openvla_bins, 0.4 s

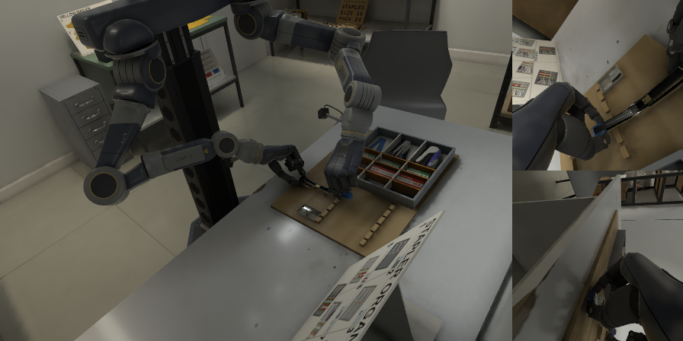R 122 25 963, 66 75 2, 64 -58 50, 7, tips 14 32 124, 16 63 126, 7 45 63, -10 43 57, -22 42 51. L 218 54 865, 27 82 49, 68 -53 50, 8, tips 15 -30 124, 16 -60 126, 6 -45 63, -10 -42 56, -22 -42 51. Base. Camera 1397, -16 -78 -61

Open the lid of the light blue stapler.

128 128 128 128 128 128 0 126 124 129 127 134 130 128 128 128 128 128 128 128 128 128 129 129 129 127 129 127 0 127 134 130 127 122 130 128 128 128 128 128 128 128 128 128 128 128 128
